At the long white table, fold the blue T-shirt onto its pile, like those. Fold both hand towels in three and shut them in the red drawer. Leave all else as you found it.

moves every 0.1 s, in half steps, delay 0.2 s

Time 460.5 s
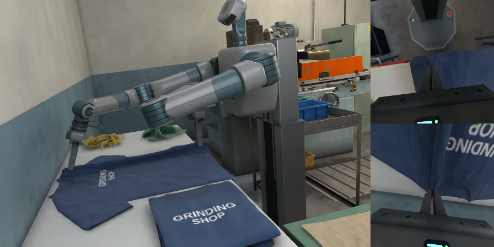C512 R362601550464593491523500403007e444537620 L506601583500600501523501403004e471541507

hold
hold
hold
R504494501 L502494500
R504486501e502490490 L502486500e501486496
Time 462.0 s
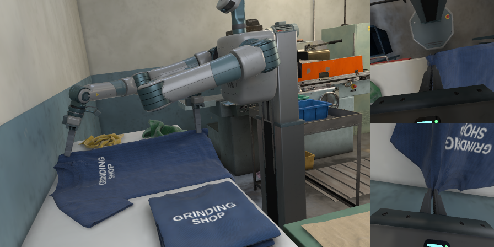C512 R363583550464593491523500403007e443520620 L506584583500600500523500403004e470523508

R504452501e502454490 L502454499e501456494
R504454501e502458490 L502456500e501458494
R504456501e502458490 L502456500e501458494
R504454501e502458490 L502454500e501458494
R504454501e502456490 L502456500e501458494
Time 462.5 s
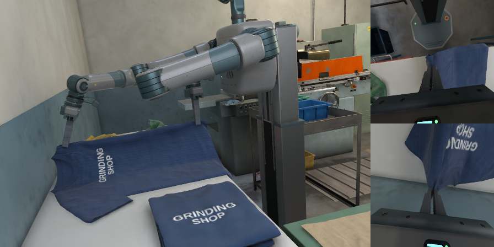C512 R362573550464593491523500403007e443510620 L506574583500600500523500403004e470513508

R504454501e503458488 L504456501e502458492
R502450500e503452488 L504452501e501454494
R502452500e503454488 L504452501e501454494
R502452500e503454488 L502454500e502456492
R504450501e502454490 L502452500e502454492
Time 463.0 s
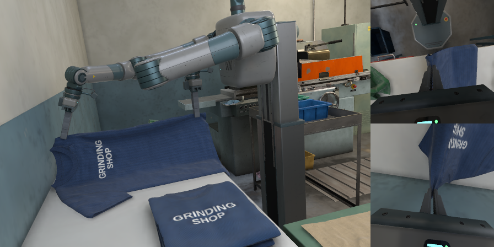C512 R362564550464593491523500403007e443501620 L506565583500600500523500403004e470504508

R504448501e502452490 L502450500e502452492
R504448501e502450490 L502450499e502452492
R504452501e503452488 L504452499e502454492
R504450501e503452488 L504452501e502454492
R504446501e503450488 L502448500e501450494
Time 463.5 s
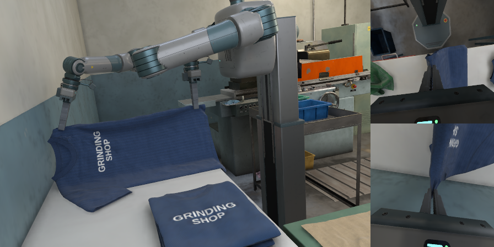C512 R362554550464593491523500403007e443491620 L506555583500600500523500403004e470494508

R504446501e503450488 L502448500e501450494
R504446501e502448490 L502446500e502448492
R504444501e503446488 L504446501e502448492
R504444501e503444488 L504446501e502446492
R502448500e505446489 L504450501e504450493
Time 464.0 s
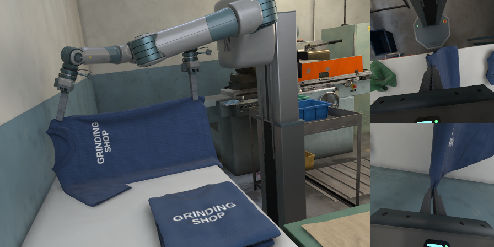C512 R363545550464593491523500403007e443483620 L506546583500600500523500403004e470486508

R504458501e505454487 L502458500e504458491
R504470501e505468487 L502470500e502470490
R504482501e503482488
hold
hold
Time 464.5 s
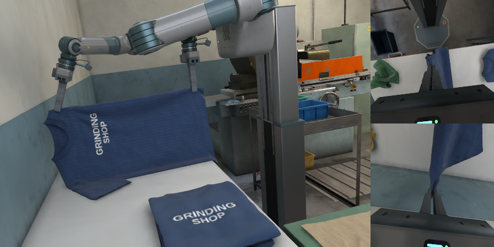C512 R362536550464593491523500403007e444473620 L506536583500600500523500403004e471476508

hold
L504496499
hold
hold
hold
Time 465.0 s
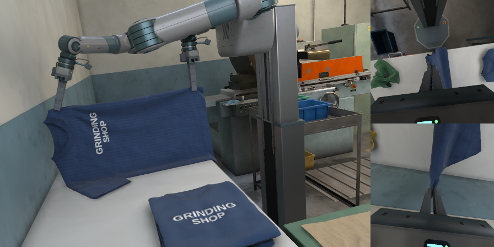C512 R362535550464593491523500403007e444472620 L506536583500600500523500403004e471476508

L502498500
hold
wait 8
R494482507500504502500 L497482493500504500500
R485464513497506503500 L490464483500506500500
R470440524494510507500 L481440469500510502500
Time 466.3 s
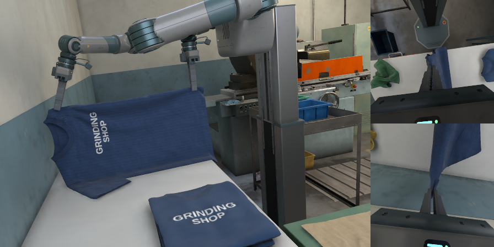C512 R362535550464593491522500403007e444472620 L506536583500600500522500403004e471475507

R460424530492512508500 L473424457498514501500
R452410538491516510500 L465412447497518503500
R446406545489520510500 L459406437497522503500
R444404548487522511500 L457406430497524505500
R445408553485524511500 L454408424497526505500
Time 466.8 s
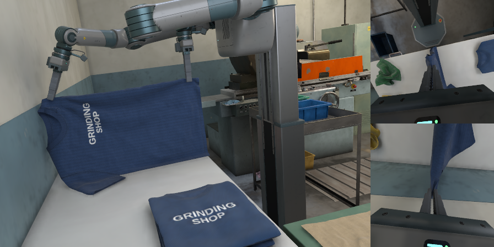C512 R355523555459591490515496401007e442467623 L501523575499600500514500401004e471465500

R447412553485524513500 L451414419497526505500
R450418554485524513500 L450418414497526505500e555416389
R454422555483524512500 L449424412497526505500e562422391
R459426554483524512500 L447426410494528507500e565432398
R463430555481524512500 L443432409494528507500e565462404
